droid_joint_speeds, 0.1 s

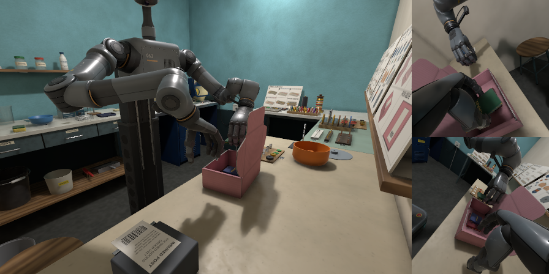R joints 28 56 -26 99 92 -74 -52, 549 -229 970, 0 1 -100, 15 99 1, 65, tips 17 6 124, 27 87 125, 6 88 125, -16 87 121. L joints 36 29 -39 100 63 -73 -25, 543 1 957, -2 0 -100, -22 98 0, 40, tips 17 -18 124, 26 -75 124, 6 -74 124, -15 -73 121. Torso joints 746. Base. Camera 902 -669 1204, -58 76 -30, 80 61 -1

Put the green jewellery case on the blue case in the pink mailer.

[-0.06, 0.04, 0.04, 0.07, 0.01, 0.03, 0.00, 0.32, 0.000, 0.000, 0.000, 0.000, 0.000, 0.000, 0.000, 0.000, 0.000, 0.000, 0.000, 0.000, 0.37, -0.50, -0.29, -0.72, -0.05, 0.20, -0.23, 0.74, 0.000, 0.000, 0.000, 0.009, -0.009, 0.009, 0.000, 0.000, 0.000, 0.000, 0.000, 0.000, 0.000, 0.000, 0.000, 0.00]
